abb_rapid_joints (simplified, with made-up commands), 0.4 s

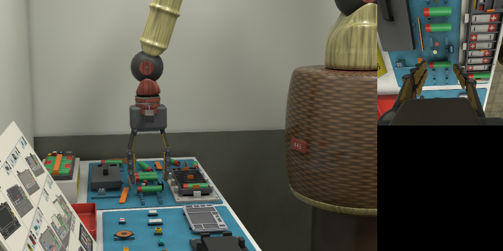R joints 21 38 36 88 1 18 83, 533 -186 880, 0 1 -100, -97 26 1, 70. Torso joints 410. Base. Camera 1009 1130 1270, -40 -90 -18, -91 41 0
MoveAbsJ [20.7,38.0,35.8,88.1,1.4,18.3,82.9], v10, fine, tool0;
g_MoveTo 70.3;
Set_torso [409.9];
Set_base [0.0,0.0,0.0];

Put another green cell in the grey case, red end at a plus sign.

MoveAbsJ [20.7,38.3,36.0,87.9,1.3,17.7,83.0], v10, fine, tool0;
Set_base [0.1,0.0,0.0];
